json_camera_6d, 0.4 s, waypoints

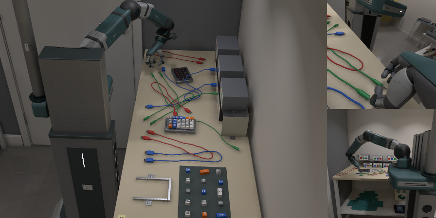R -38 -225 2196, 18 94 28, -89 28 -36, 11, tips 18 28 106, 17 66 107, 6 43 74. Base. Camera 1184, 0 -80 -60
{"arm": {"position": [-0.038, -0.225, 2.196], "rotation": [0.419, 0.183, -0.889, -0.890, 0.276, -0.362], "gripper": 0.011, "thumb": [0.018, 0.028, 0.106], "index": [0.017, 0.066, 0.107], "middle": [0.006, 0.043, 0.074]}, "base": [0.000, 0.000, 0.000]}

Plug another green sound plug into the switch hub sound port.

{"arm": {"position": [-0.066, -0.193, 2.219], "rotation": [0.487, 0.190, -0.853, -0.854, 0.310, -0.418], "gripper": 0.011, "thumb": [0.018, 0.028, 0.106], "index": [0.017, 0.066, 0.107], "middle": [0.006, 0.043, 0.074]}, "base": [0.000, 0.000, 0.000]}
